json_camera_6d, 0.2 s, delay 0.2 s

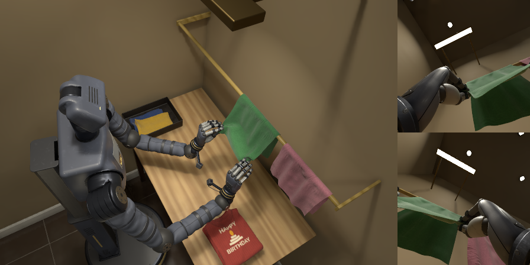R 194 123 1225, 68 -74 4, -31 -34 -89, 0, tips 16 39 125, 23 49 125, 5 47 125, -12 47 122, -28 49 109. L 101 -18 1322, 89 -41 -19, 37 43 82, 0, tips 14 -38 125, 20 -51 126, 4 -47 125, -12 -47 122, -28 -49 110. Base. Camera 2248, 4 -59 -81
{"right": {"position": [0.194, 0.123, 1.225], "rotation": [-0.667, -0.588, 0.458, -0.313, -0.336, -0.888], "gripper": 0.000, "thumb": [0.016, 0.039, 0.125], "index": [0.023, 0.049, 0.125], "middle": [0.005, 0.047, 0.125], "ring": [-0.012, 0.047, 0.122], "little": [-0.028, 0.049, 0.109]}, "left": {"position": [0.101, -0.018, 1.322], "rotation": [0.254, 0.806, -0.534, 0.368, 0.430, 0.824], "gripper": 0.000, "thumb": [0.014, -0.038, 0.125], "index": [0.020, -0.051, 0.126], "middle": [0.004, -0.047, 0.125], "ring": [-0.012, -0.047, 0.122], "little": [-0.028, -0.049, 0.110]}, "base": [0.000, 0.000, 0.000]}

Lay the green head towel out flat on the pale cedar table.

{"right": {"position": [0.189, 0.120, 1.217], "rotation": [-0.667, -0.589, 0.456, -0.306, -0.340, -0.889], "gripper": 0.000, "thumb": [0.017, 0.060, 0.117], "index": [0.020, 0.039, 0.121], "middle": [0.005, 0.042, 0.122], "ring": [-0.012, 0.047, 0.122], "little": [-0.027, 0.049, 0.109]}, "left": {"position": [0.095, -0.021, 1.314], "rotation": [0.237, 0.809, -0.538, 0.371, 0.436, 0.820], "gripper": 0.000, "thumb": [0.017, -0.060, 0.118], "index": [0.019, -0.037, 0.121], "middle": [0.004, -0.043, 0.123], "ring": [-0.012, -0.047, 0.122], "little": [-0.028, -0.049, 0.110]}, "base": [0.000, 0.000, 0.000]}
